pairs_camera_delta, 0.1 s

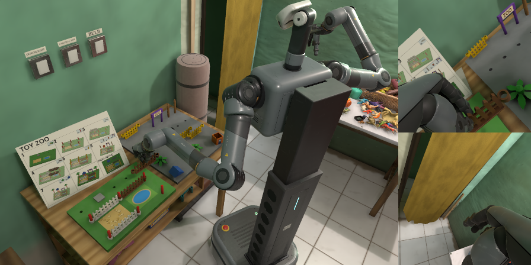R 598 -447 1545, -2 77 64, -9 -64 77, 96, tips 17 -13 122, 29 106 123, 6 107 125, -18 107 121. L -252 126 1359, -4 78 63, 72 46 -52, 0, tips 17 -39 123, 24 -55 125, 6 -54 124, -13 -42 57. Base. Camera 1107, 3 -77 -64

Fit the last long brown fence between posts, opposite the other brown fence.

R: position x=+0 y=+0 z=+0 thumb thumb_x=+0 thumb_y=+0 thumb_z=+0 | L: position x=+13 y=+33 z=-38 rotation rx=+0.0 ry=+0.1 rz=-0.5 thumb thumb_x=+3 thumb_y=-23 thumb_z=-10 index index_x=-1 index_y=+15 index_z=-6 middle middle_x=+0 middle_y=+10 middle_z=-5 ring ring_x=+0 ring_y=+1 ring_z=+1 | base forward=+0 left=+0 turn_left=+0.0
